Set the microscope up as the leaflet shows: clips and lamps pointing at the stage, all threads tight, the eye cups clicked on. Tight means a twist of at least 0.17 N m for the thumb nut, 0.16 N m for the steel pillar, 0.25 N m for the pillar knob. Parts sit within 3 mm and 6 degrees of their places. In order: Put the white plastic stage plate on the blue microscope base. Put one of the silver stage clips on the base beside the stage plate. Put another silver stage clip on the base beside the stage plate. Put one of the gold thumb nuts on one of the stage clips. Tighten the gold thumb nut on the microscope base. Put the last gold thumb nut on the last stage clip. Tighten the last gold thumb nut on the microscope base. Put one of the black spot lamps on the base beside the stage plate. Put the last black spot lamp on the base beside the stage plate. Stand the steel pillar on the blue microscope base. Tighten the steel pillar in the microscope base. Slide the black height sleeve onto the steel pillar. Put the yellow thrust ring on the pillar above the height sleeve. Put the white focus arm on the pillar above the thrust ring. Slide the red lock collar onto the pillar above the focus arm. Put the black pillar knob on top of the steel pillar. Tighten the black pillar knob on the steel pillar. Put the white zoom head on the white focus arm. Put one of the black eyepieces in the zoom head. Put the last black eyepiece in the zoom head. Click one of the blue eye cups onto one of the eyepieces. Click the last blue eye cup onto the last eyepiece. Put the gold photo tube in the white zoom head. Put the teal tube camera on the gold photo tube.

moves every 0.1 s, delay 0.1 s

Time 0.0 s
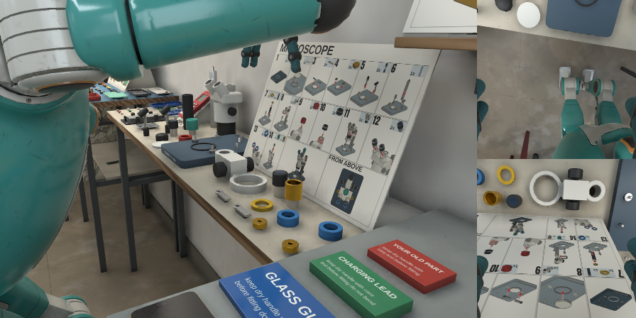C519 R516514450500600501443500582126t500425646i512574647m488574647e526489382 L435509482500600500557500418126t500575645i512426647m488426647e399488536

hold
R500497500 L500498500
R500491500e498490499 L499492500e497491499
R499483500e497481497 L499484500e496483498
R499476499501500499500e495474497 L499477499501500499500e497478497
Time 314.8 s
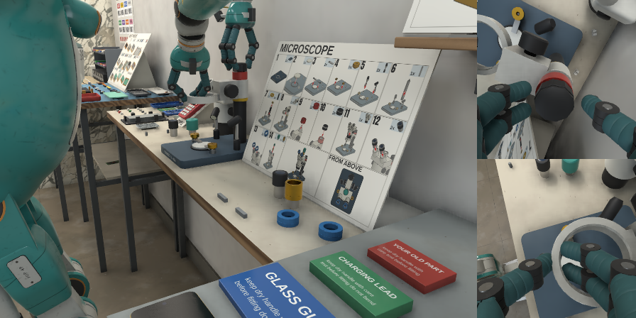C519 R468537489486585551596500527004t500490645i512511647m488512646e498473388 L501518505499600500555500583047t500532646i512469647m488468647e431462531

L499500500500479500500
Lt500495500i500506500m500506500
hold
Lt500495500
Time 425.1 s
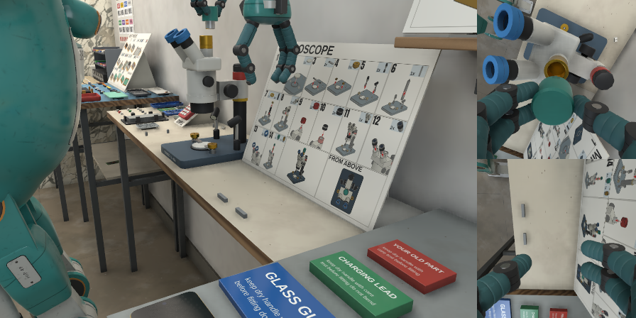C519 R512518427500600500583500555046t500468645i512531646m488531647e489456355 L483486492497600495564506576028t500522644i512476646m488476646e424441535

L499500501
L495503504
L492506507
L493507506
L496506503
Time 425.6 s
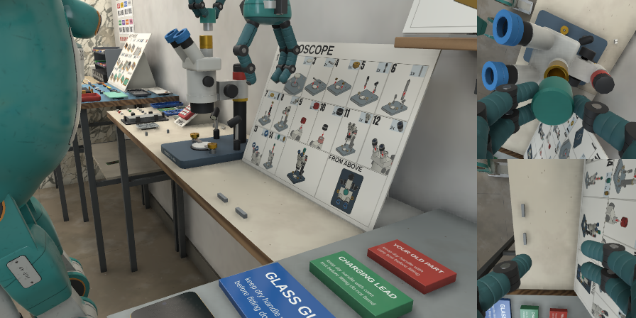C519 R513518427500600500583500555046t500468645i512531646m488531647e489456355 L481487494497600495564506576028t500522644i512476646m488476646e422442538

L499506500
L501505499
L500505500
L500505500
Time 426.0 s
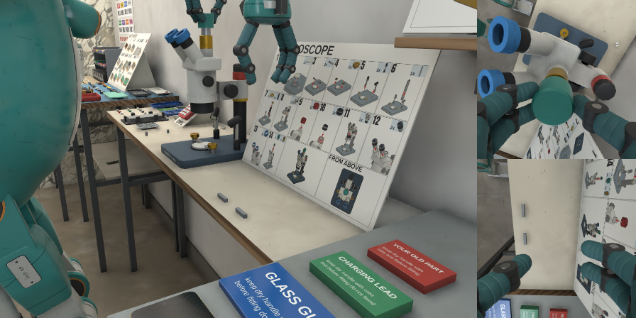C519 R513518427500600500583500555046t500468645i512531646m488531647e489456355 L481490494497600495564506576028t500522644i512476646m488476646e422443539

hold
hold
hold
L499502500
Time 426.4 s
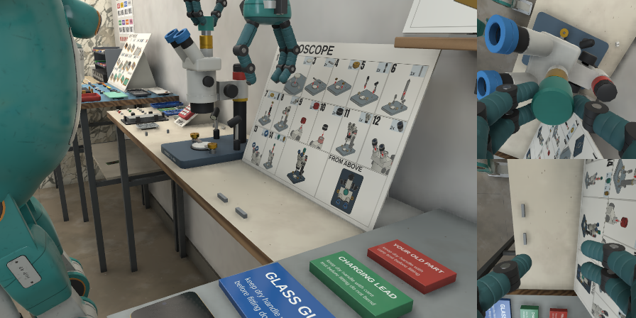C519 R513518427500600500583500555046t500468645i512531646m488531647e489456355 L481491494497600495564506576028t500522644i512476646m488476646e422444540

L499504500
L500505501
L500504500
L500504500e499498501
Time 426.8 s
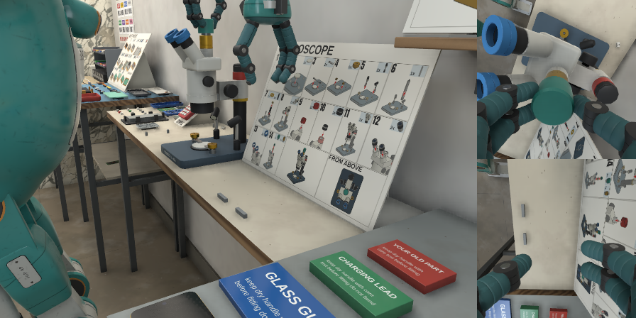C519 R513518427500600500583500555046t500468645i512531646m488531647e489456355 L480493494497600495564506576028t500522644i512476646m488476646e422445540

Re500496501 L500504500
L500503500
L500501500
hold
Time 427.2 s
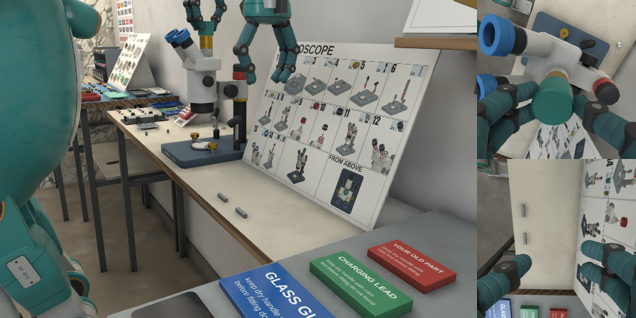C519 R512518427500600500583500555046t500468645i512531646m488531647e489455355 L481494494497600495564506576028t500522644i512476646m488476646e422444540

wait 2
L500500500t500480492i500519493m500519493
Lt500493498i500507498m500507498
Lt500501500i500499500m500499500
Lt500502500i500498500m500498500
Lt500503500i500497500m500497500
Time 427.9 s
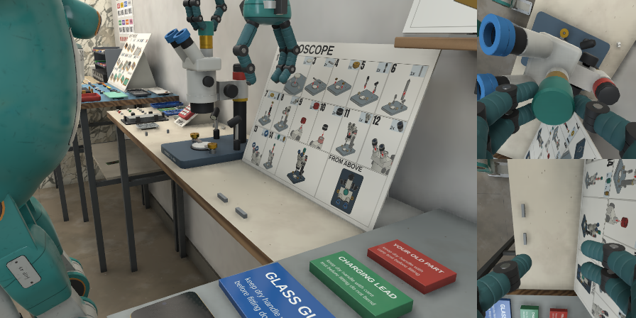C519 R512518427500600500583500555046t500468645i512531646m488531647e489455355 L481494494497600495564506576031t500523645i512475646m488476646e422444540

Lt500503500i500496500m500496500
Lt500511500i500491500m500491500
Lt500509500i500493500m500493500
hold
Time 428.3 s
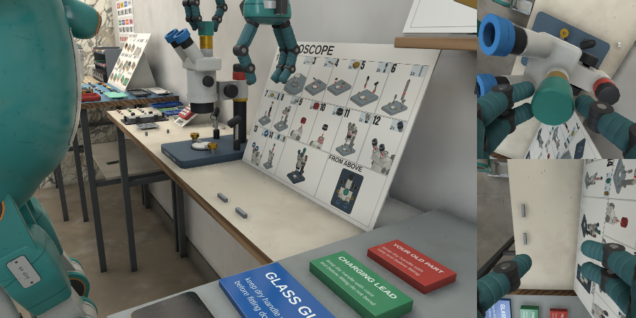C519 R513518427500600500583500555046t500468645i512531646m488531647e489455355 L481494494497600495564506576040t500528645i512470646m488471646e422444540

Li500499500
hold
hold
L500492500
L499484502
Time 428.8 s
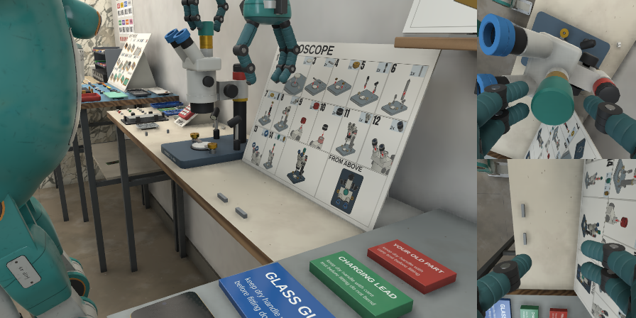C519 R513518427500600500583500555046t500468645i512531646m488531647e489455355 L481494494497600495564506576051t500534645i512466646m488466646e422444540

L494481510
L487485520
L478495534501500500500
L471504545501500499500
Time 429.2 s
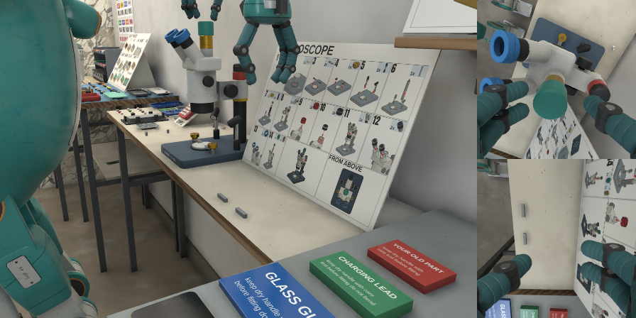C519 R513518427500600500583500555046t500468645i512531646m488531647e489455355 L478487499497600495564506576051t500534645i512466646m488466646e418441543

L468508549501500499500
L468508549
L468510548501500500500
L468512548502500500500
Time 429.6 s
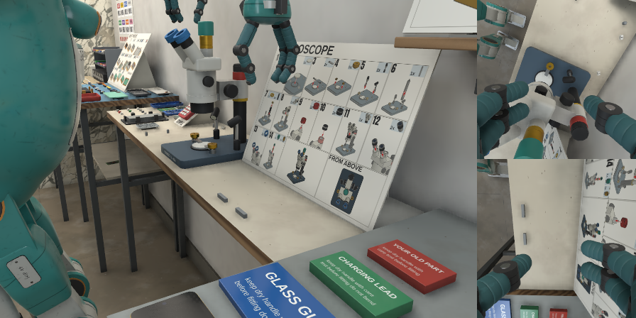C519 R512518427500600500583500555046t500468645i512531646m488531647e489455355 L464490520499600496564503577051t500534645i512466646m488466646e401443559

L470518546
L471525543
L473533540501500500500
L476537536
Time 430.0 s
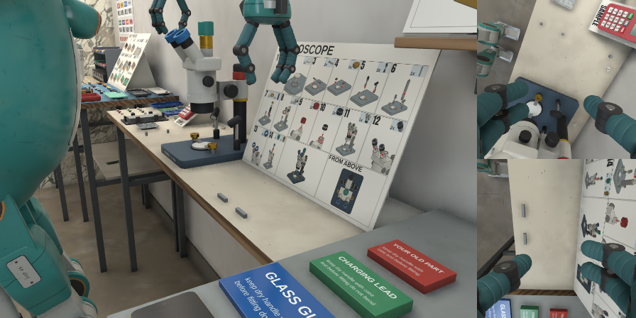C519 R512518427500600500583500555046t500468645i512531646m488531647e489455355 L450498540499600498564502577051t500534645i512466646m488466646e382447569

L479537531501500500500
L483533525e477508505
L488524518501500500500
L493515511
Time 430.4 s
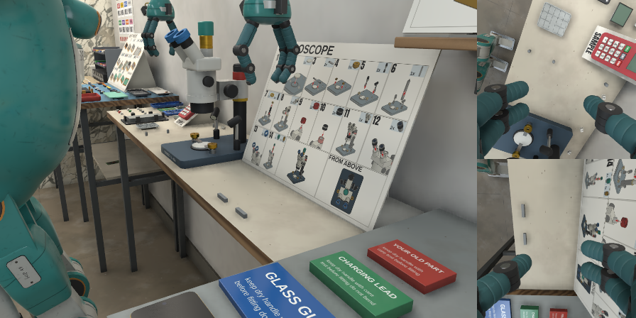C519 R512518427500600500583500555046t500468645i512531646m488531647e489455355 L441514554500600499564501577051t500534645i512466646m488466646e369453573

L497509505
L499502502
hold
hold
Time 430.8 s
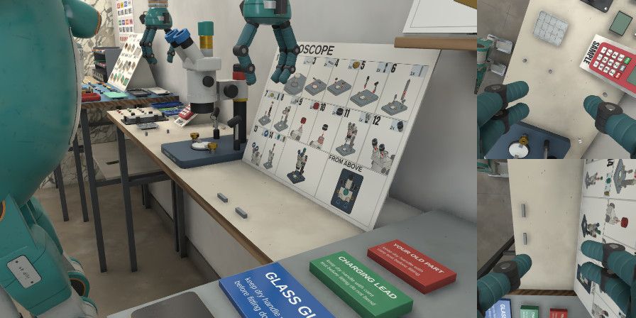C519 R513518427500600500583500555046t500468645i512531646m488531647e489455355 L439518557500600500564500577051t500534645i512466646m488466646e366454574

hold
hold
hold
hold
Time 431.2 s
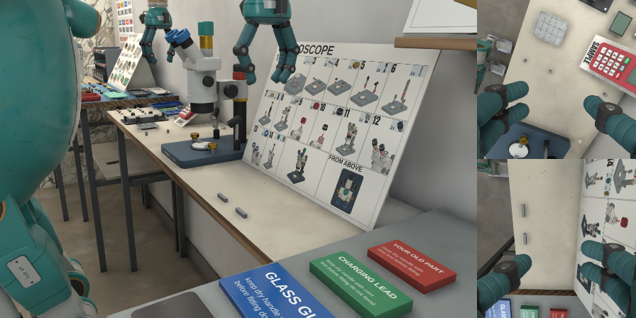C519 R513518427500600500583500555046t500468645i512531646m488531647e489455355 L439518557500600500564500577051t500534645i512466646m488466646e366454574

hold
hold
hold
hold
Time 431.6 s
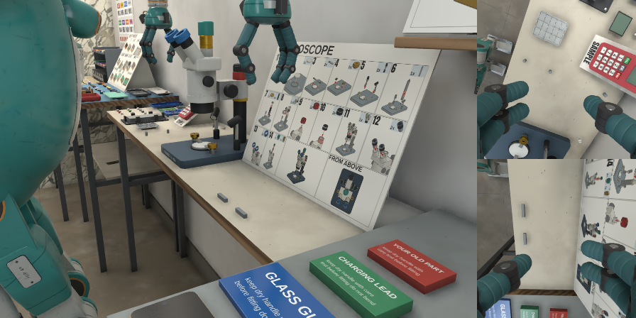C519 R513518427500600500583500555046t500468645i512531646m488531647e489455355 L439518557500600500564500577051t500534645i512466646m488466646e366454574

done
